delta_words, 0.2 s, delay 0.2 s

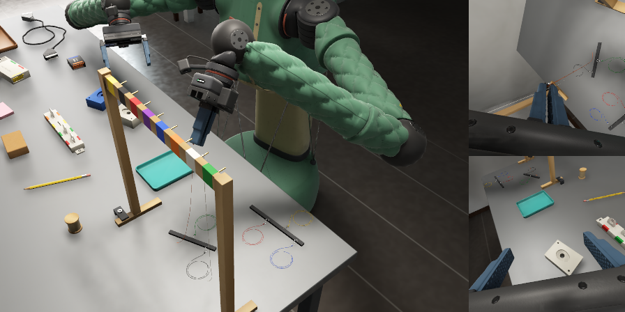R -325 702 1213, 23 58 -79, -95 -4 -30, 110. L -78 585 711, -34 71 -62, 46 70 54, 5. Camera 1658, 0 66 75, 100 1 0

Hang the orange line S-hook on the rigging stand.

R right 0 tipaway 0 L right 6 up 62 near 8 tipaway 4 ccw 12 tipleft 13 open 1
